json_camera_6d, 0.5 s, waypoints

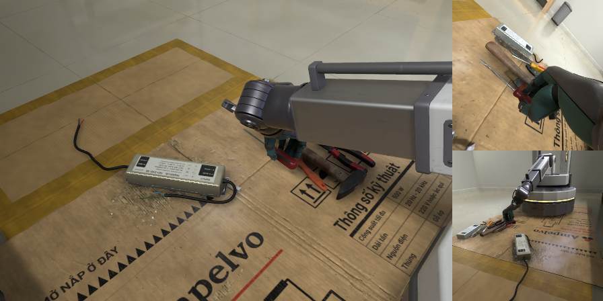R 124 4 834, 0 73 68, 70 -49 52, 16, tips 17 32 122, 22 63 123, 4 63 122, -12 60 119, -27 60 108. Camera 655, 0 -73 -68
{"arm": {"position": [0.124, 0.004, 0.834], "rotation": [-0.714, -0.475, 0.514, 0.700, -0.489, 0.520], "gripper": 0.016, "thumb": [0.017, 0.032, 0.122], "index": [0.022, 0.063, 0.123], "middle": [0.004, 0.063, 0.122], "ring": [-0.012, 0.060, 0.119], "little": [-0.027, 0.060, 0.108]}}

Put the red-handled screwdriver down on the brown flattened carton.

{"arm": {"position": [0.125, 0.014, 0.823], "rotation": [-0.777, -0.439, 0.451, 0.629, -0.511, 0.586], "gripper": 0.001, "thumb": [0.016, 0.054, 0.113], "index": [0.021, 0.049, 0.119], "middle": [0.005, 0.056, 0.120], "ring": [-0.012, 0.055, 0.118], "little": [-0.027, 0.060, 0.108]}}
